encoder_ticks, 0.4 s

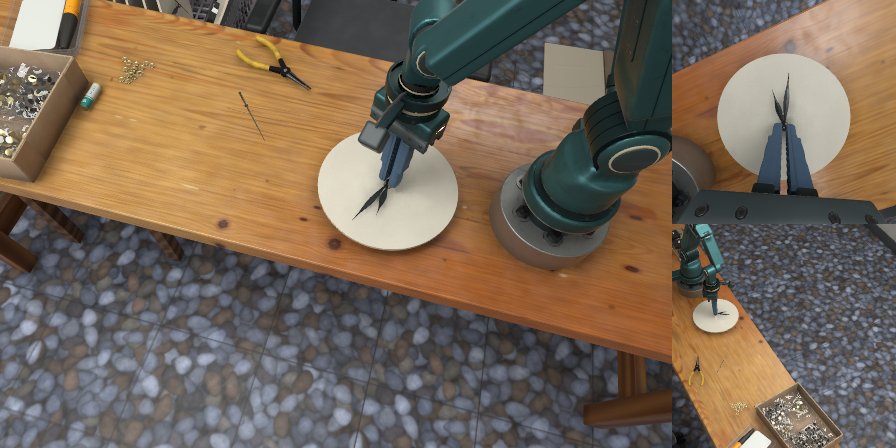R joints -11 15 128 4 36 126, 224 12 766, 2 5 -100, 88 -47 0, 5. Camera 229 371 1293, 8 -45 -89, -97 -25 4
1924,2215,3501,2094,2456,3477,5

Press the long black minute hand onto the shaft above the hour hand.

1896,2231,3485,2047,2478,3545,8
